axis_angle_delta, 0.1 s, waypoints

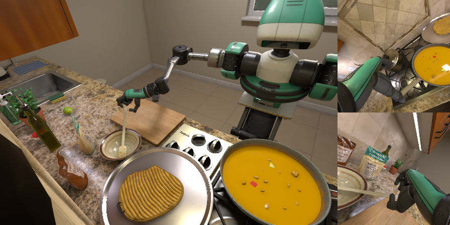R 588 -529 118, 42 -38 -82, 48 -67 56, 16, tips 17 25 106, 17 69 107, 6 43 74, -10 40 66, -22 39 59. L 477 321 384, 0 0 -100, -100 0 0, 96, tips 15 12 123, 21 -106 124, 4 -106 125, -13 -107 122, -28 -104 102. Camera 988 107 644, -59 -52 -62, -61 79 -8

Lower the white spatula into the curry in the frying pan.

right position: 0.0 -0.1 -0.3; rotation: -0.57 -0.82 -0.11 0.1; gripper: 1.7; thumb: 0.0 0.0 0.0; index: 0.0 0.0 0.0; middle: 0.0 0.0 0.0; ring: 0.0 0.0 0.0; little: 0.0 0.0 -0.1
left position: 0.0 0.0 0.0
